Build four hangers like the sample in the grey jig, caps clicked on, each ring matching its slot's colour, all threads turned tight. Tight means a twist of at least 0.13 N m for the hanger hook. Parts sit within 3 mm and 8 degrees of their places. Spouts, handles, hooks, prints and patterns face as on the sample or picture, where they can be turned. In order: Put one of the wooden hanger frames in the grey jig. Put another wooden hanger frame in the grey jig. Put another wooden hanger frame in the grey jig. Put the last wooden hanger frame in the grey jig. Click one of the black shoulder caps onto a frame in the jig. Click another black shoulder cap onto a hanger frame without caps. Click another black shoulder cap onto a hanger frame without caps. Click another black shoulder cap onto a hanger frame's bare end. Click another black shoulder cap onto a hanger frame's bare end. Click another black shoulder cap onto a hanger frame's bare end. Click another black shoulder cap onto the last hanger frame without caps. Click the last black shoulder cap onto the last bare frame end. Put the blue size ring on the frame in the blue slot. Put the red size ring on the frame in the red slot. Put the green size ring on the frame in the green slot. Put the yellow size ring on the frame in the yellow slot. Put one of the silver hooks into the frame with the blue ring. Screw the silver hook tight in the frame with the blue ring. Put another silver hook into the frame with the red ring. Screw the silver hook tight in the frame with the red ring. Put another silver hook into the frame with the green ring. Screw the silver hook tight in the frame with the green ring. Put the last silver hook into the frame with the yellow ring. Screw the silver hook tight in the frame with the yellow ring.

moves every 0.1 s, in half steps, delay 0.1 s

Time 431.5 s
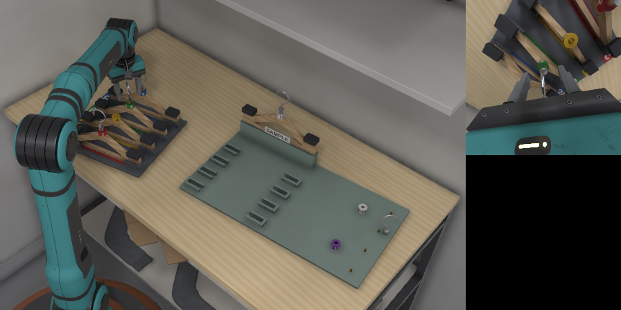C543 R421807639501600500416501445056

R501498499499362501500
R499498499500362500500
R499496499500360500500
R500496497500360500500
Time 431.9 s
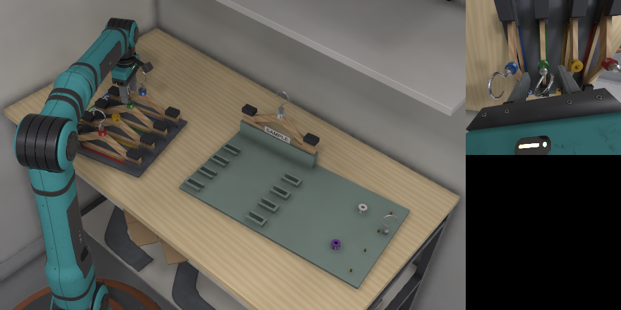C543 R421807639500600500480500402056

R500498497500362500500
R500498497500362500500
R500498497500362500500
R500498497500368500500
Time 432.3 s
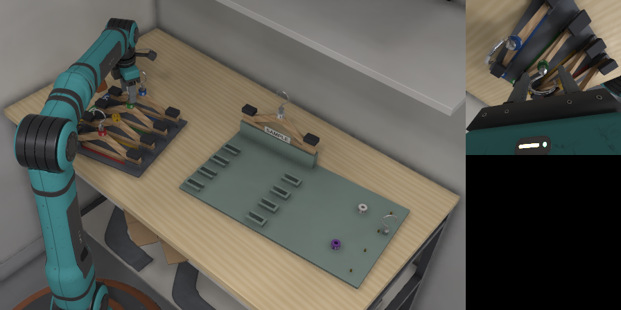C543 R421807639500600501556500417056

R500498500499404499500
hold
hold
R500496497500496500460
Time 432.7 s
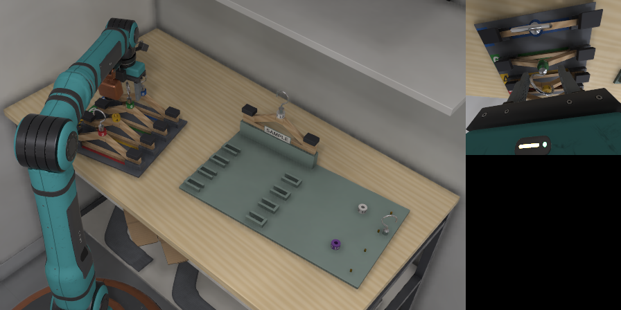C543 R421807639500600500593500463056

R500496497500500500460
R500498497500500500460
R500498497500500500474
hold
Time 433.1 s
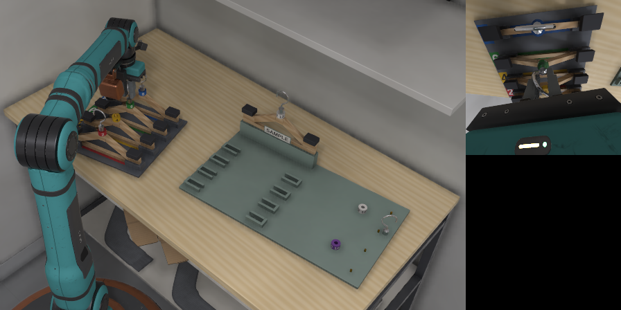C543 R421807639500600500594500465006

hold
hold
hold
R500500497500544500500
R500500497500588500500
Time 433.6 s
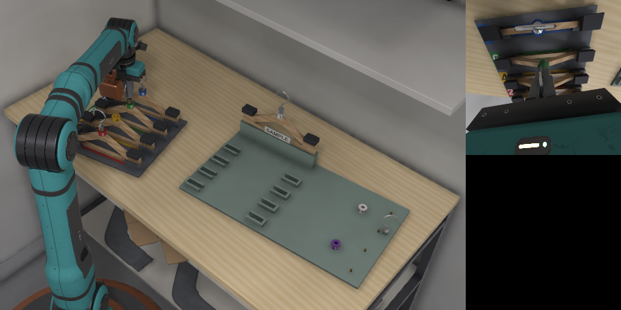C543 R421807639500600500593500464003

R500500497500622500500
R503502497500634500500
R503502497500638500500
R503502497500640500500
